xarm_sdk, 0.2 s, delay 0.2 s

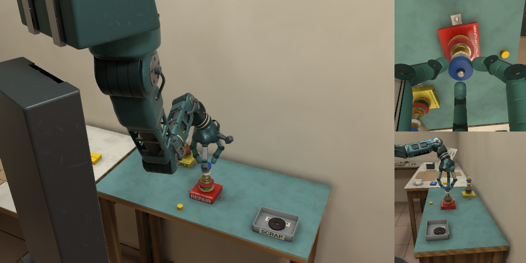R 497 221 141, 0 0 -100, -94 33 0, 37, tips 0 -26 153, 24 14 152, -23 13 153. Base. Camera -330 -638 949, 59 64 -50, 73 -68 -2
arm.set_servo_cartesian([496.8, 220.8, 140.7, -179.9, 0.1, -109.2])
arm.set_gripper_position(212)
arm.move_thumb(0.0, -26.1, 152.6)
arm.move_index(23.6, 13.6, 152.3)
arm.move_middle(-23.2, 13.4, 152.6)
base.move(0.0, 0.0, 0.0)

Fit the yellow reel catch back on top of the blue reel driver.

arm.set_servo_cartesian([485.3, 221.6, 181.4, -179.9, 0.2, -113.3])
arm.set_gripper_position(261)
arm.move_thumb(0.0, -30.3, 152.5)
arm.move_index(26.9, 15.2, 152.2)
arm.move_middle(-27.7, 16.1, 152.6)
